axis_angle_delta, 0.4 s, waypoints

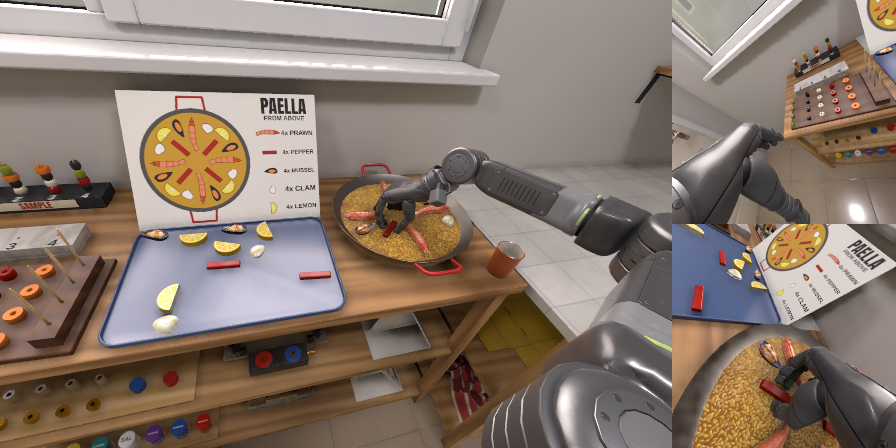R 443 -524 40, 0 0 -100, 93 36 0, 22, tips 15 27 124, 24 64 125, 6 65 125, -10 41 58, -22 41 52. L 443 399 241, 0 0 -100, -100 0 0, 96, tips 15 12 123, 21 -106 124, 4 -106 125, -13 -107 122, -28 -104 102. Base. Head -39 34. Camera 138 -56 481, 56 -52 -65, -62 -78 10

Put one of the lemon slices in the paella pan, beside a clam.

right position: 0.0 -0.1 1.1; rotation: -0.52 0.49 -0.70 0.7; gripper: 2.4; thumb: 0.0 0.0 0.0; index: 0.0 0.1 0.0; middle: 0.0 0.1 0.0; ring: 0.0 -0.1 0.7; little: 0.0 -0.1 0.6
left position: 0.0 0.0 0.0
base: 0.0 0.0 0.0
head: 0.2 0.0
